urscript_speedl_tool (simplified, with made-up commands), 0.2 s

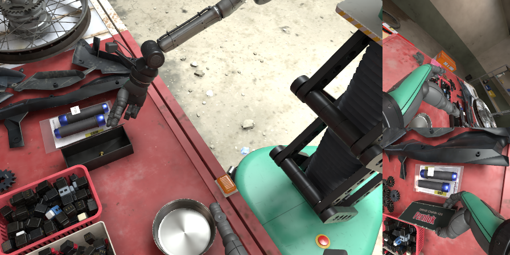R -215 762 609, -37 44 -82, -29 78 55, 59, tips 16 7 125, 24 77 125, 7 84 126, -10 42 60, -21 40 55. L -8 481 181, -62 14 77, 76 -13 64, 96, tips 15 12 123, 21 -106 124, 4 -106 125, -13 -107 122, -28 -104 102. Camera 841, 0 79 61, 100 0 0

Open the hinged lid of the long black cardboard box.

right: speedl(in_tool([0.017, 0.015, -0.018, 0.50, 0.00, 0.51]), a=5)
right: rq_move(136)
right: set_thumb([0.000, 0.000, 0.000])
right: set_index([0.000, 0.000, 0.000])
right: set_middle([0.000, 0.000, 0.000])
right: set_ring([0.000, 0.000, 0.000])
right: set_little([0.000, 0.000, 0.000])
left: speedl(in_tool([0.000, 0.000, 0.000, 0.00, 0.00, 0.00]), a=5)
left: rq_move(0)
left: set_thumb([0.000, 0.000, 0.000])
left: set_index([0.000, 0.000, 0.000])
left: set_middle([0.000, 0.000, 0.000])
left: set_ring([0.000, 0.000, 0.000])
left: set_little([0.000, 0.000, 0.000])
